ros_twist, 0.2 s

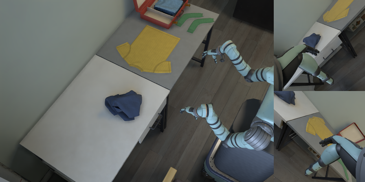R 501 -272 339, 0 0 -100, 100 0 0, 81, tips 13 -10 103, 18 89 104, 3 90 105. L 432 178 321, -1 0 -100, -100 0 1, 81, tips 13 10 103, 18 -89 104, 3 -90 105. Base. Camera 214 977 1955, 31 -41 -86, -85 -53 -6

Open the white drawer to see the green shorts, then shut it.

right_twist: {linear: {x: 0.000, y: 0.000, z: 0.000}, angular: {x: 0.00, y: 0.00, z: 0.00}}
right_gripper: {position: 0.081}
right_thumb: {thumb_x: 0.000, thumb_y: 0.000, thumb_z: 0.000}
right_index: {index_x: 0.000, index_y: 0.000, index_z: 0.000}
right_middle: {middle_x: 0.000, middle_y: 0.000, middle_z: 0.000}
left_twist: {linear: {x: 0.001, y: -0.001, z: -0.088}, angular: {x: 0.00, y: 0.00, z: 0.00}}
left_gripper: {position: 0.081}
left_thumb: {thumb_x: 0.000, thumb_y: 0.000, thumb_z: 0.000}
left_index: {index_x: 0.000, index_y: 0.000, index_z: 0.000}
left_middle: {middle_x: 0.000, middle_y: 0.000, middle_z: 0.000}
cmd_vel: {linear: {x: 0.000, y: 0.000}, angular: {z: 0.00}}
